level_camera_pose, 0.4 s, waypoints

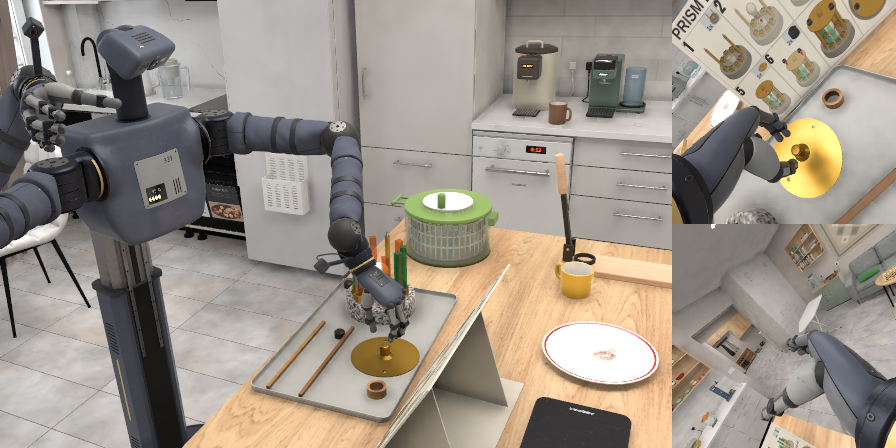R -369 219 960, 92 13 -37, -37 -5 -93, 96, tips 15 -12 123, 21 106 124, 4 106 125, -13 107 122, -28 104 102. L 55 797 1255, 0 100 0, -77 0 64, 36, tips 15 -21 124, 24 -72 125, 6 -72 126, -10 -40 66, -22 -39 59. Camera 866, -2 40 92, 100 6 0
R408555490592513463463495407096t500500500i500500500m500500500r500500500l500500500 L514699564500600500423500564036t500500500i500500500m500500500r500500500l500500500

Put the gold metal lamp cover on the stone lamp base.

L514710563500600500423500564036t500500501i500500501m500501500l501500499
